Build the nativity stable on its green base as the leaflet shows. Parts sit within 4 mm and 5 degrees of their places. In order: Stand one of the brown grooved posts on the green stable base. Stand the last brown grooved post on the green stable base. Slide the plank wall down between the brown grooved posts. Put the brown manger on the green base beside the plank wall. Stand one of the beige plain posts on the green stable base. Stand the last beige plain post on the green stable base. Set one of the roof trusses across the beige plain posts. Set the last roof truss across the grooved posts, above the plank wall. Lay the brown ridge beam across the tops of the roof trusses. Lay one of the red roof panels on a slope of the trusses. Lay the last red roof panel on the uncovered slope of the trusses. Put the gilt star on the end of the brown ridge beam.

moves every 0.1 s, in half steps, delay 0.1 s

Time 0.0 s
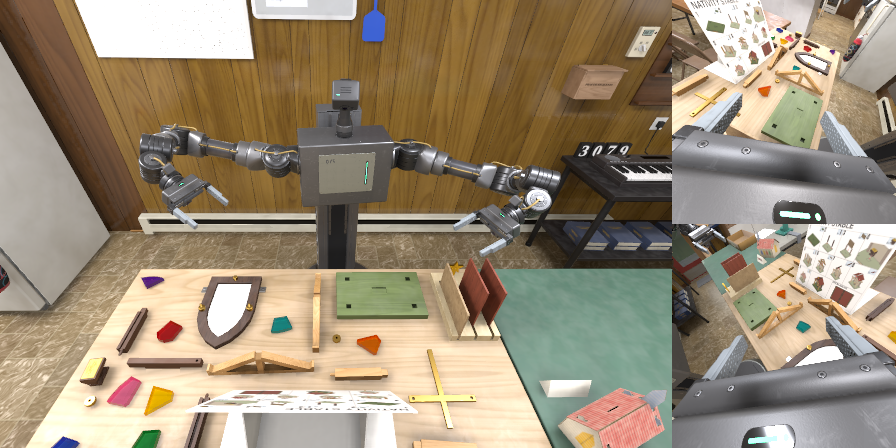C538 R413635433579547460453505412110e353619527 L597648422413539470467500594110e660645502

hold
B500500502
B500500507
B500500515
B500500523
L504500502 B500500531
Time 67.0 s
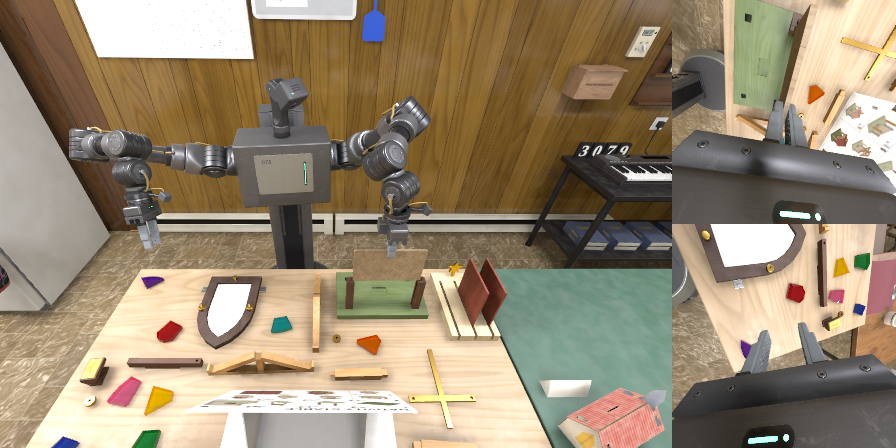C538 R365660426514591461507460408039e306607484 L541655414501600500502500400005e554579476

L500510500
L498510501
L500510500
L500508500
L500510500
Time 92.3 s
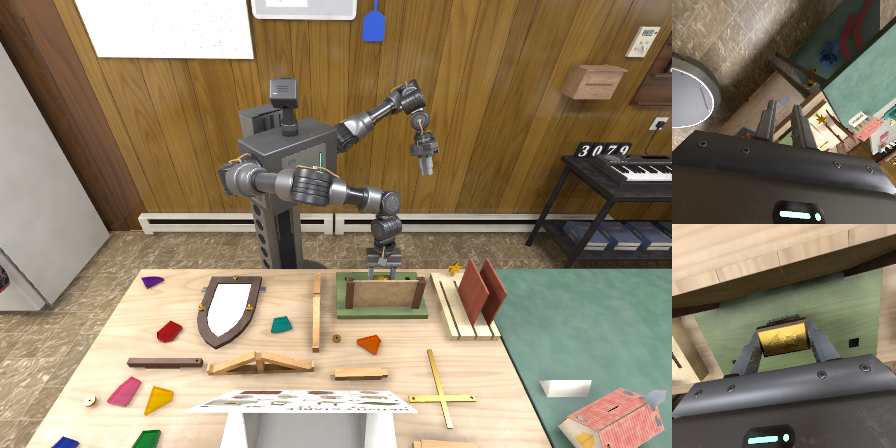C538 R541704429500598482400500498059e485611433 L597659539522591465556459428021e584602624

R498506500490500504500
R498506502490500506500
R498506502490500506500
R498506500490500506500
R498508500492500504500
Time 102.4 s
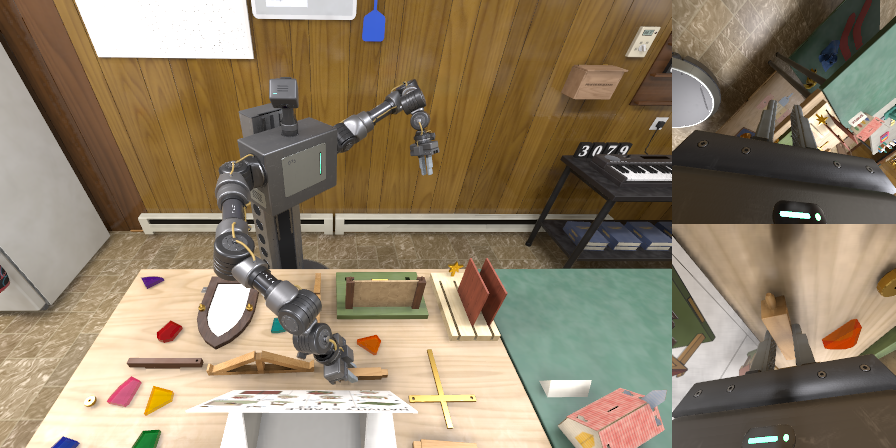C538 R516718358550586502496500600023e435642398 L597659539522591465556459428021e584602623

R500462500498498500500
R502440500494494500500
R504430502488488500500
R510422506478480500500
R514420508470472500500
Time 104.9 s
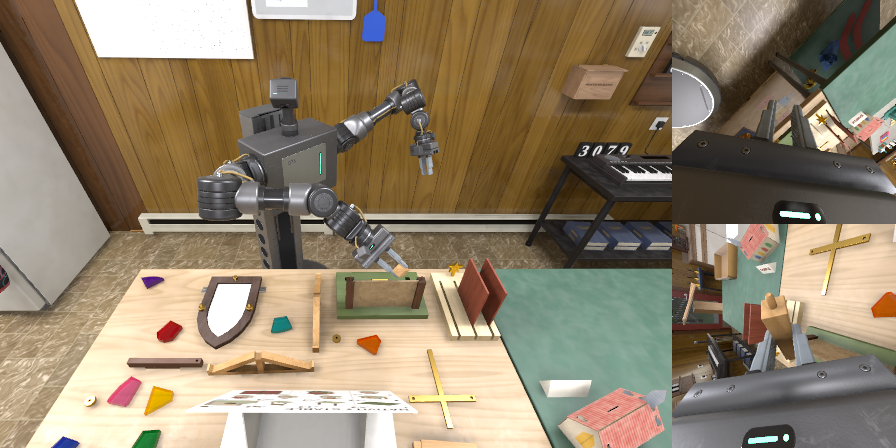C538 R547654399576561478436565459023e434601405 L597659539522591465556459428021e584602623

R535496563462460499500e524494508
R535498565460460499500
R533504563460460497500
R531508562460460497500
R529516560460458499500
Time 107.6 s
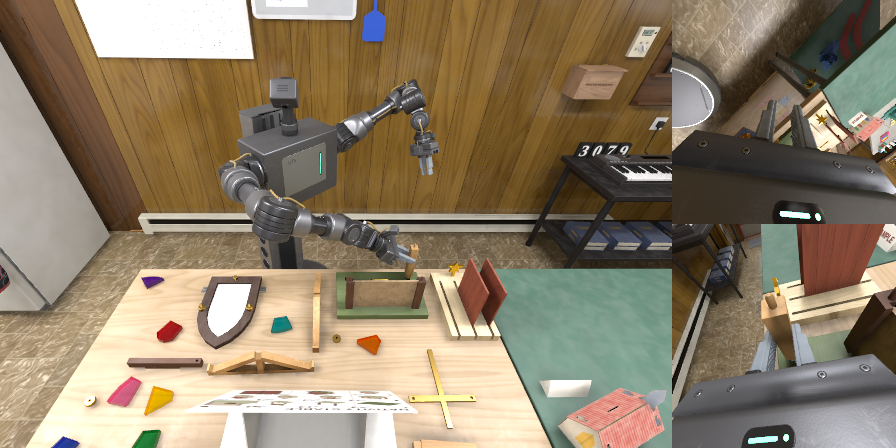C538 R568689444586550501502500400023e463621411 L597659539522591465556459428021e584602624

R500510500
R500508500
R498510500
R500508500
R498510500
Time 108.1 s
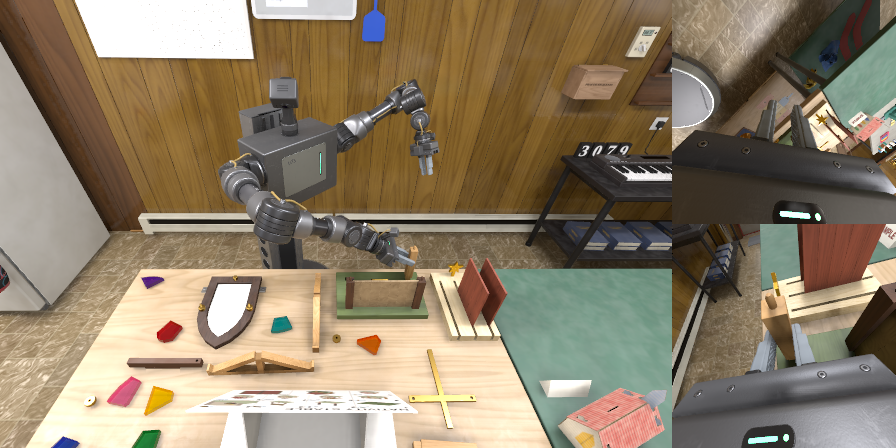C538 R569691444587550501502500400023e463623411 L597659539522591465556459428021e584602624

R498512500
R498510500
R498510500
R498510500
R498510500
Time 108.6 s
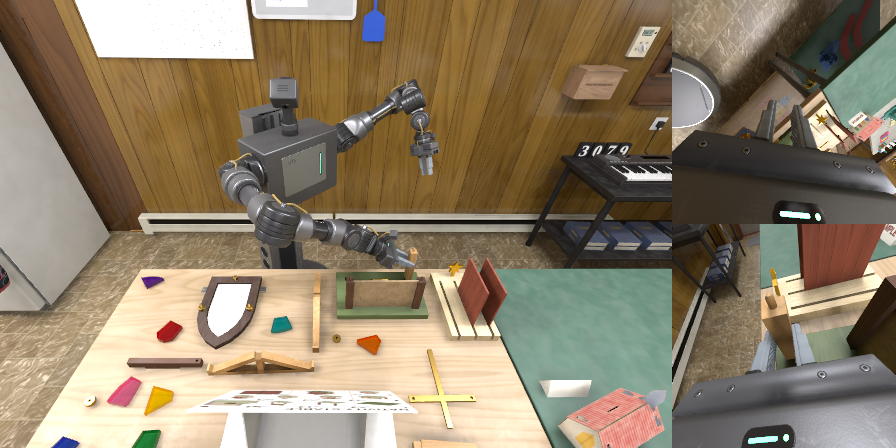C538 R569693444587550501502499400023e464626410 L597659539522591465556459428021e584602624

R498508500
hold
hold
hold
R498500500500500500516
hold
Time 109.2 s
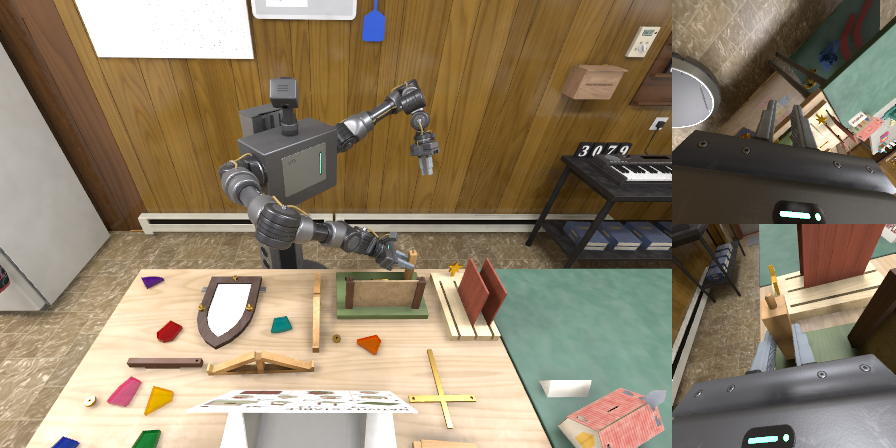C538 R569695444587550501502499400023e464626410 L597659539522591465556459428021e584602624

hold
hold
hold
hold
hold
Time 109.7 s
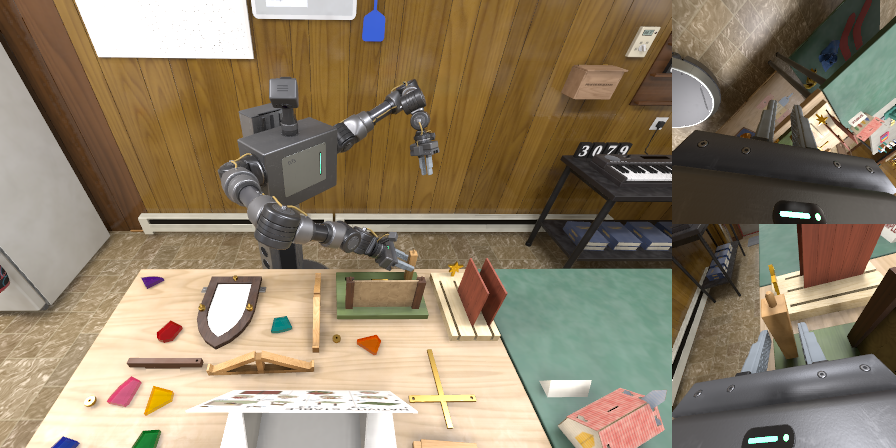C538 R568695444587550501502500400039e464626410 L597659539522591465556459428021e584602623

hold
R484490500
R468480500
R450468499
R442464497502502502500e454460483
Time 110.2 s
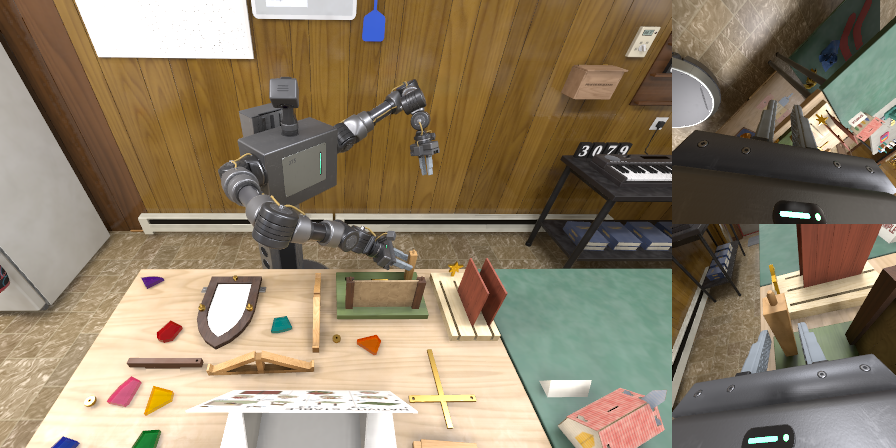C538 R566693444587550501502499400039e461625409 L597659539522591465556459428021e584602623

R434454491508506504500e446446485
R430444485514510506500e440436489
R418438473522518510500e422426489
R407434463528524516500e408418493
R395436456530526518500e398420498
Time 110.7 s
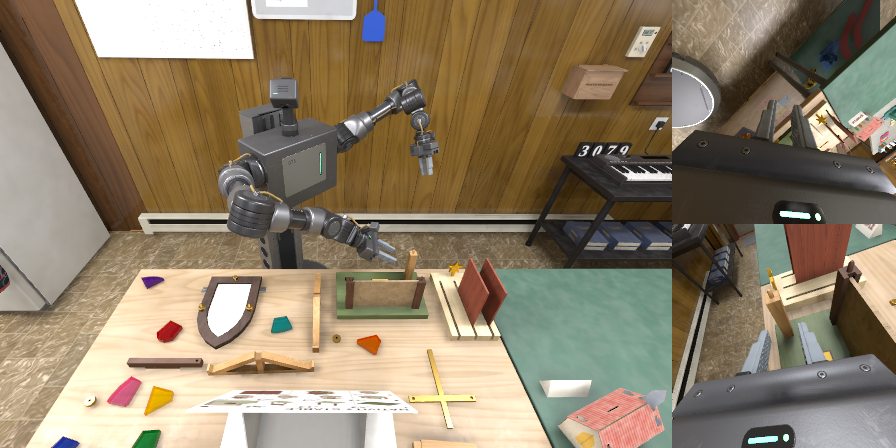C538 R547680440584554499492510401039e443608405 L597659539522591465556459428021e584602624

R385442452528526518500e384426502
R379452450526524518500e374442504
R373458448524522518500e364460506
R371462450520522518500e362488504
R371466450516522520500e366500508
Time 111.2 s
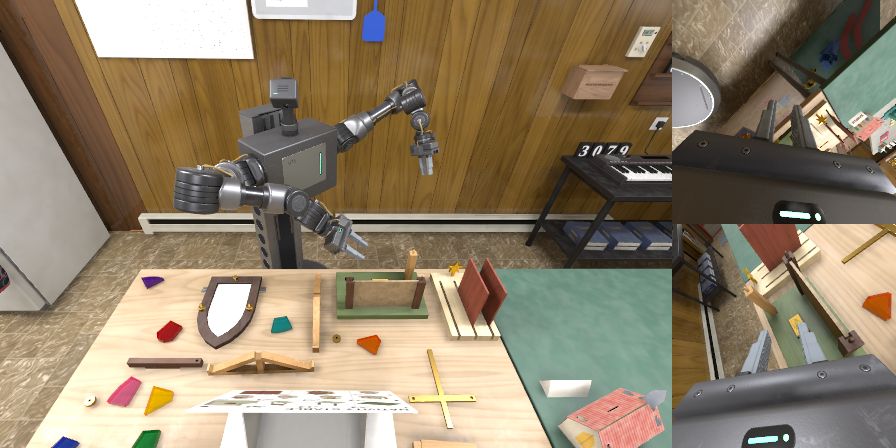C538 R518667429575566497470529409039e411596406 L597659539522591465556459428021e584602624

R369470448514522520500e368504516
R371472448514522520500e374504526
R369476448512522522500e382524522
R367478444510524522500
R367482442506528524500e414540519
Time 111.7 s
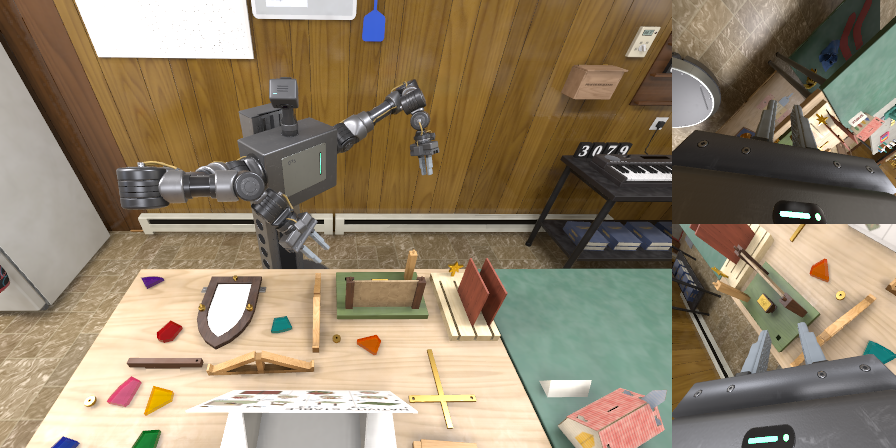C538 R486660417562578492450532420039e380601410 L597659539522591465556459428021e584602624

R371488440504532526500
R383496440502536530500
R403504445502538530500
R435508457500530524500
R462506471500520518500e508474506
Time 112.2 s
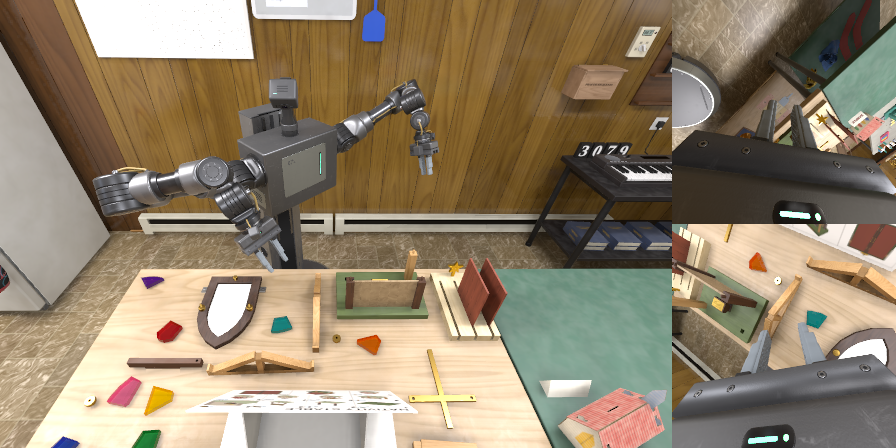C538 R460658404543588481427522436039e371605413 L597659539522591465556459428021e584602624

R484504486
hold
hold
R500500498498502500500
hold
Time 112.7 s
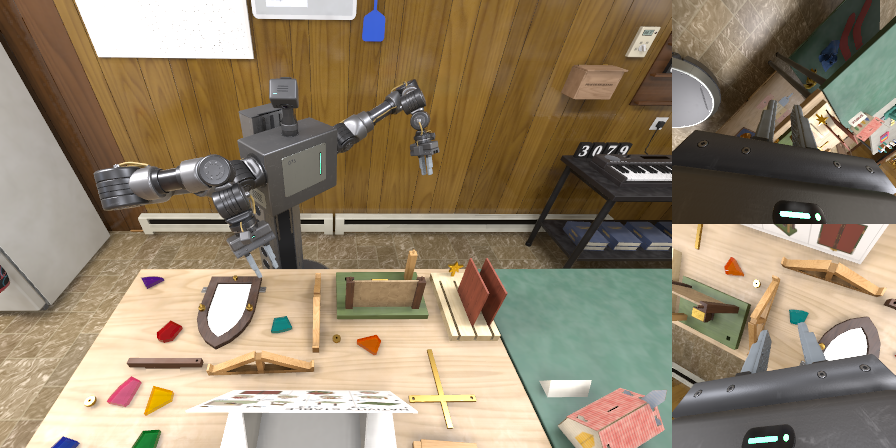C538 R455659400534591477420516443039e372602414 L597659539522591465556459428021e584602623

R500500500500500500500
B500500503
B500500513
B500500528
L502500502 B500500543
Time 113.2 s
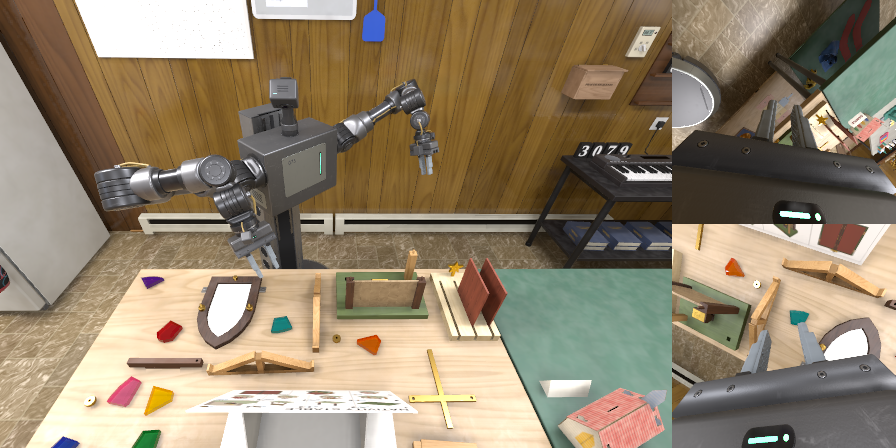C538 R458659400535591478421516441039e376602412 L597659542523591466558459429021e582602628

R504498502 L502500504 B500500555
B500500565
L499500504 B500500573
R502500500 B500500576
B500500575
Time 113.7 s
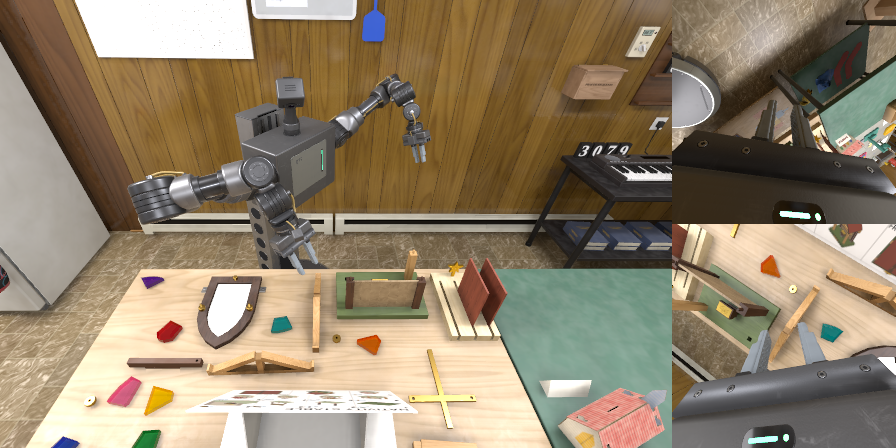C538 R491659406539591486436516425039e411602398 L595659576530591472572459444021e559602658

B500500574
B500500569
B500500561
B500500550
R496500498 L499500497 B500500537
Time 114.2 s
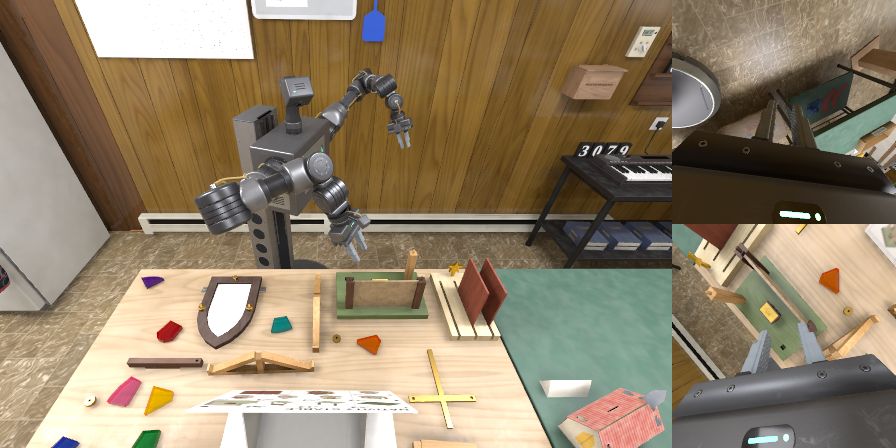C538 R523659420541591495454516412039e442602394 L585659608536591479583459462021e535603677

B500500522
L500498496 B501500509
R497500498 L500498496 B507500501
B517500498
B528500499
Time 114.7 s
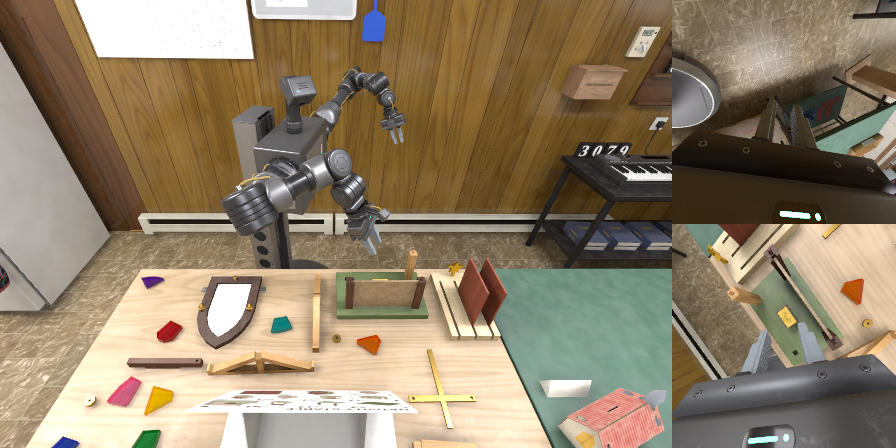C538 R533659425541591498461516409039e456602393 L581659618537591482585459468021e529602683

R508504498 B538500500
B547500500
B555500500
B561500500
B567500501
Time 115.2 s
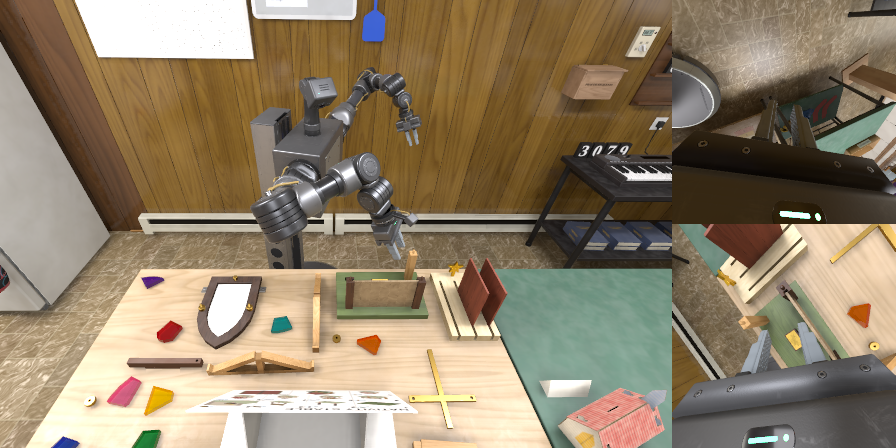C538 R555659419541591498461516409039e480602387 L604659612537591482585459468021e553602676

B570500501
B571500501
B569500500
B568500500
B564500500
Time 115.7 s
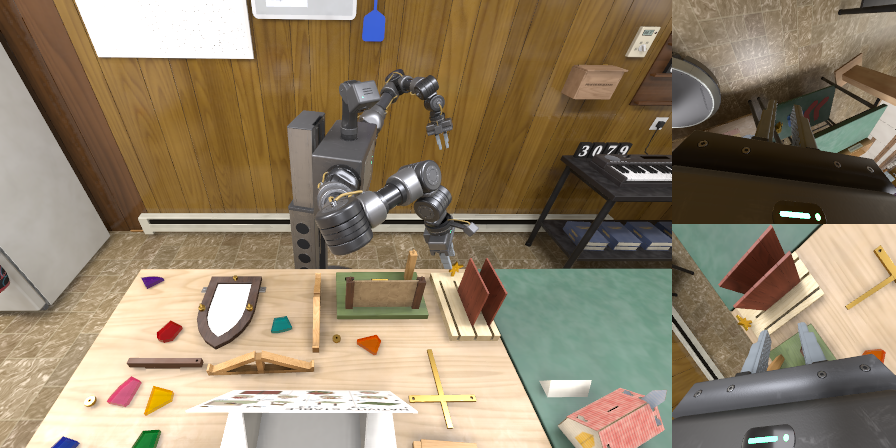C538 R591659410541591498461516409039e516602378 L639659603537591482586459468021e588602668

B559500501
B551500501
B543500500
B533500500
B522500500
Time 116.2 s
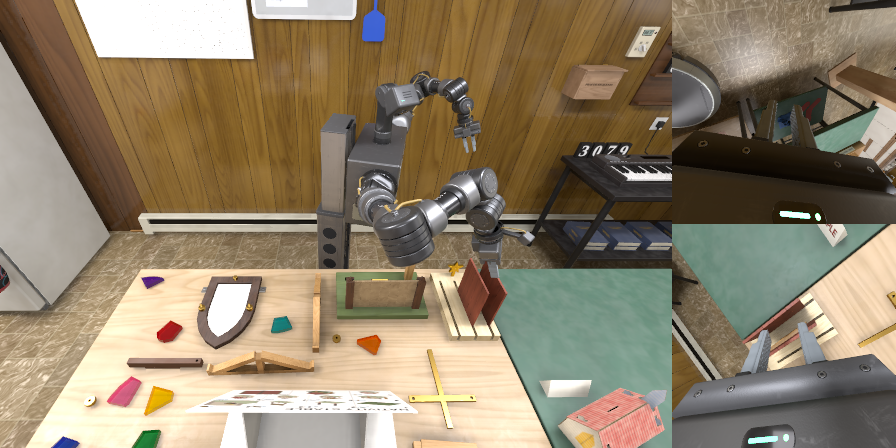C538 R618659404541591498461516409039e540602372 L666660597537591482586459468021e612602662

B512500500
B504500498
B500500495
B499500489
B500500483
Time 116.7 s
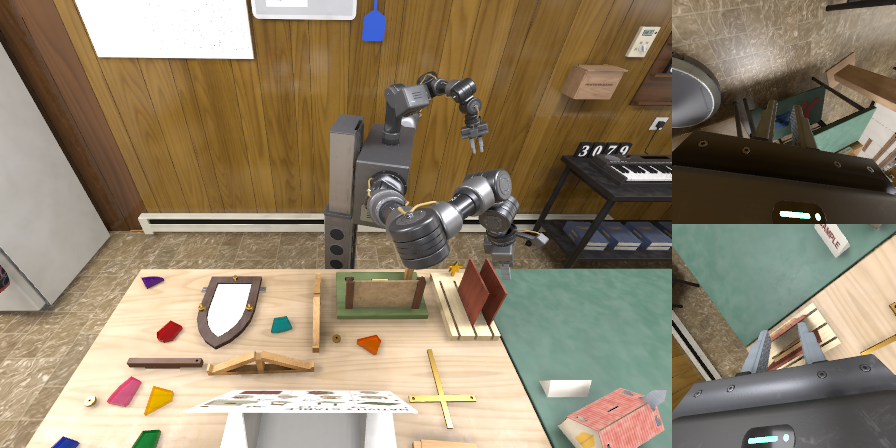C538 R621659402541591498461516409039e541602371 L670659595537591482585459468021e617602660

B500500478
L502500497 B500500473
R498500499 B500500467
B500500461
B500500457
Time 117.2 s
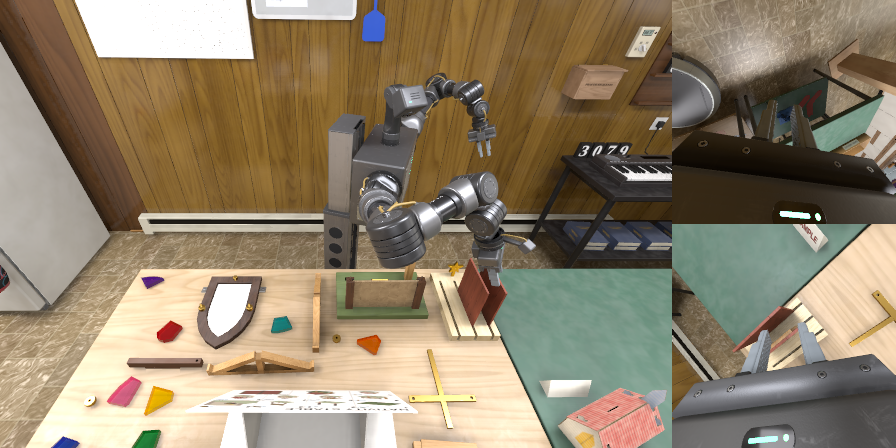C538 R609659395541591494452516414039e525602372 L677659581535591478582459460021e631602650

R498500499 B500500453
B500500448
L500500500 B500500443
R498500499 B500500439
B500500435
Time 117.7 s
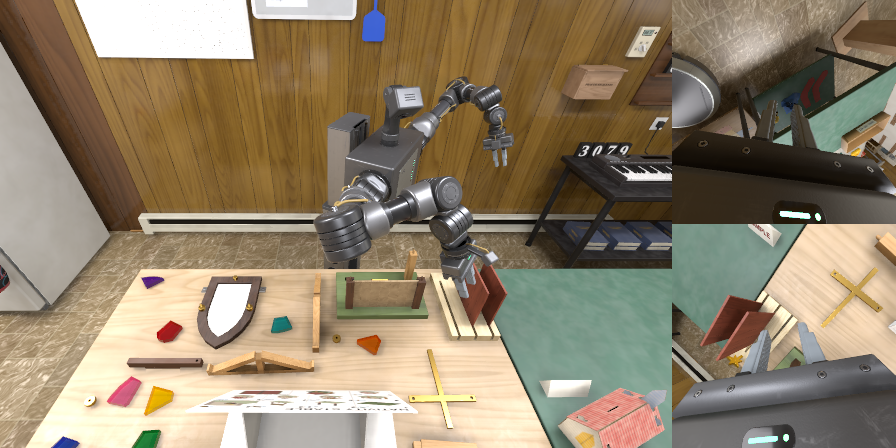C538 R583659384539591487437516424039e495602377 L685659555530591472573459445021e653602630

L501500498 B500500430
B500500427
R498500500 B500500424
R498500500500502500500 B500500422
B500500420
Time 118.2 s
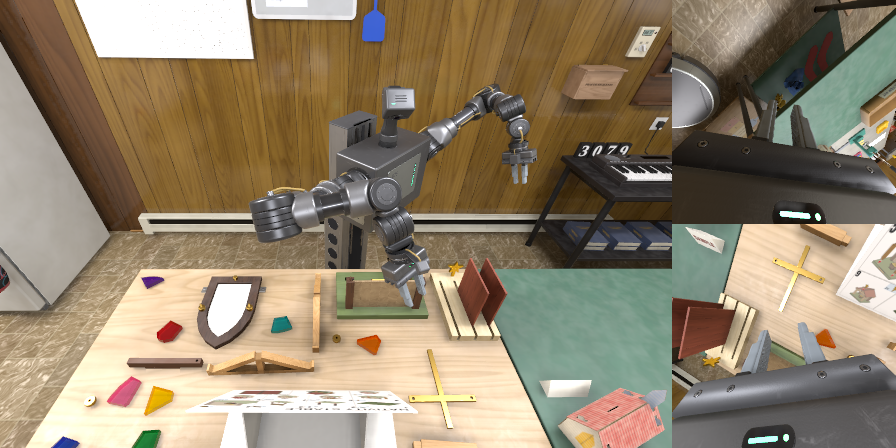C538 R549659378535591478421516441039e465602390 L687659520523591466558459430021e673602604

B500500416
B500500414
B500500412
B500500411
B500500411
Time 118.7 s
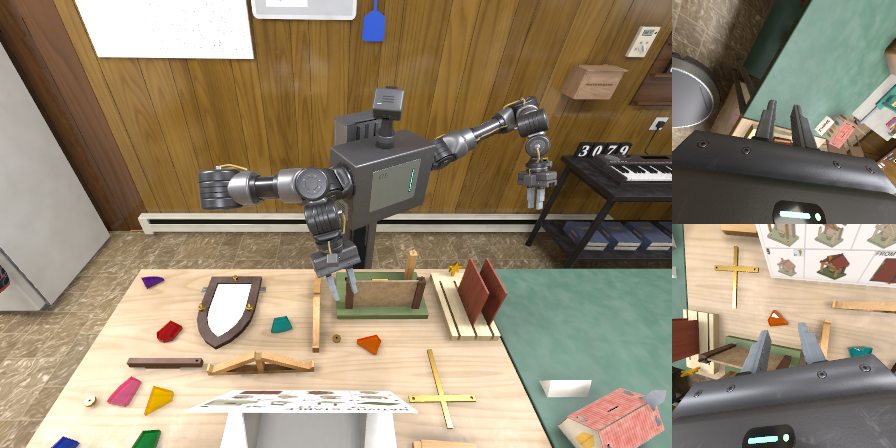C538 R504659382526591468407516468039e427602418 L679659476512591461535459416021e690602560

B500500411
B500500409
B500500410
B500500409
R498500501 B500500411
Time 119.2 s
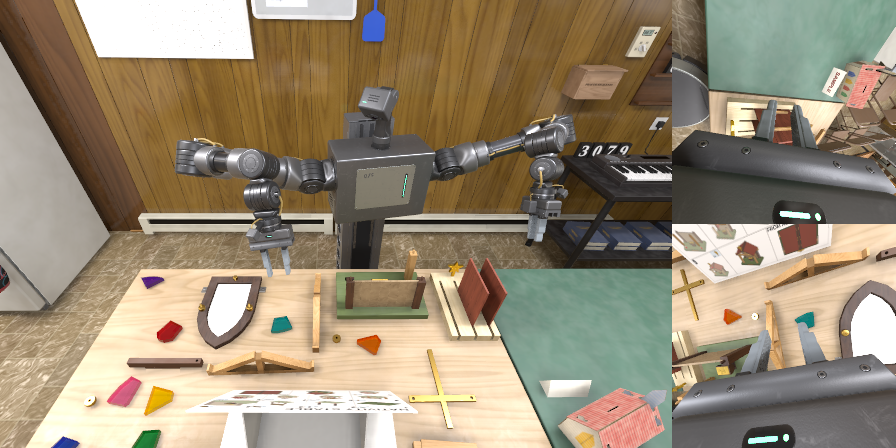C538 R459659400515591462401516500039e399602459 L655659433499591459506459409021e693602510

B500500413
B500500414
B500500415
B500500417
B500500420
